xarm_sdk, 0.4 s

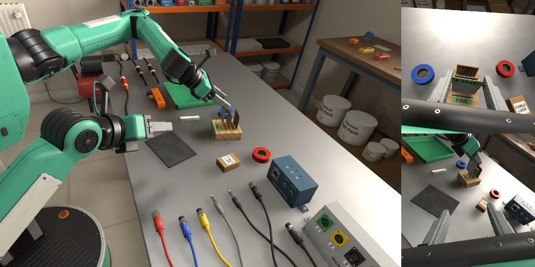R 509 236 207, 11 88 -47, 87 14 48, 62. L 543 554 142, 61 49 -62, 63 -78 0, 50. Camera 816 -135 580, -35 70 -62, 86 50 7
right.set_servo_cartesian([508.5, 235.7, 207.3, 134.3, -48.2, 136.6])
right.set_gripper_position(479)
left.set_servo_cartesian([543.3, 553.9, 141.6, -179.9, -51.8, 38.7])
left.set_gripper_position(386)

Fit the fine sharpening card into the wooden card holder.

right.set_servo_cartesian([508.3, 235.5, 207.5, 134.3, -48.2, 136.6])
left.set_servo_cartesian([542.4, 554.3, 127.1, -180.0, -51.8, 38.7])
left.set_gripper_position(324)
